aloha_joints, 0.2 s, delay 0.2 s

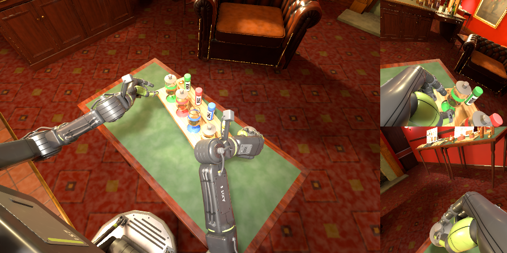R joints 29 26 -30 108 -17 -89 124, 594 -265 997, 80 14 -59, 17 -98 0, 3, tips 15 33 124, 17 57 125, 7 45 63, -10 43 56, -22 42 51. L joints 30 21 -38 111 -13 -82 119, 585 132 998, 71 -42 -57, -50 -87 2, 16, tips 15 -25 124, 15 -68 126, 6 -44 74, -10 -40 66, -21 -39 59. Torso joints 463. Base. Camera 189 -252 1578, 47 26 -85, 50 -87 1
[0.532, 0.363, -0.667, 1.945, -0.227, -1.438, 2.085, 0.16, 0.015, -0.025, 0.124, 0.015, -0.068, 0.126, 0.006, -0.044, 0.074, -0.010, -0.040, 0.066, -0.021, -0.039, 0.059, 0.506, 0.451, -0.516, 1.893, -0.300, -1.553, 2.157, 0.03, 0.015, 0.033, 0.124, 0.017, 0.057, 0.125, 0.007, 0.045, 0.063, -0.010, 0.043, 0.056, -0.022, 0.042, 0.051, 0.463, 0.000, 0.000, 0.000]

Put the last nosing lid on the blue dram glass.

[0.434, 0.457, -0.613, 2.070, -0.262, -1.501, 2.126, 0.17, 0.015, -0.025, 0.124, 0.015, -0.068, 0.126, 0.006, -0.044, 0.074, -0.010, -0.040, 0.065, -0.021, -0.039, 0.059, 0.633, 0.269, -0.644, 1.862, -0.379, -1.691, 2.134, 0.00, 0.018, 0.050, 0.118, 0.019, 0.041, 0.119, 0.007, 0.044, 0.063, -0.010, 0.042, 0.056, -0.021, 0.042, 0.051, 0.463, 0.000, 0.000, 0.000]
